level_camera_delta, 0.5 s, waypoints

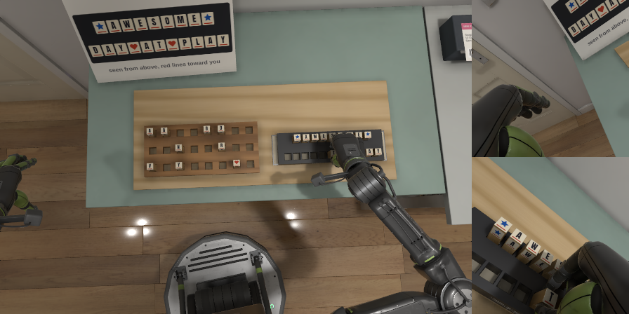R 265 1003 166, 0 100 0, -4 0 100, 7, tips 15 31 124, 15 60 126, 7 45 63, -10 42 56, -22 42 51. L -459 816 59, 0 100 0, 20 0 -98, 96, tips 15 12 123, 21 -106 124, 4 -106 125, -13 -107 122, -28 -104 102. Base. Camera 1060, -1 99 15, 100 1 0

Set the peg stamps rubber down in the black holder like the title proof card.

R498487500500500500512t500492500i500511500m500498509r500499506l501498506 L500500500 B500500500
